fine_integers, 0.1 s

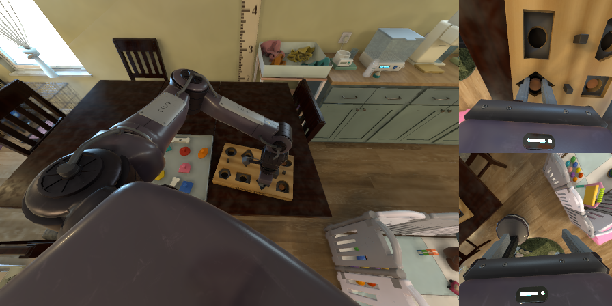R 431 -410 300, 0 0 -100, 0 -100 0, 110. L 432 84 41, 0 0 -100, 95 31 0, 23. Base. Head 35 55. Camera 115 39 670, 47 33 -82, 57 -82 0
43060,-40957,30049,-31396,-1,31,11000,43187,8401,4059,-18426,-25402,-25,2338,0,0,0,6053,9601

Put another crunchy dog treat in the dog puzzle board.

43049,-40957,30049,-31407,1,14,11000,43179,8406,4068,-18433,-25407,-24,2639,2,-10,-3,6035,9601
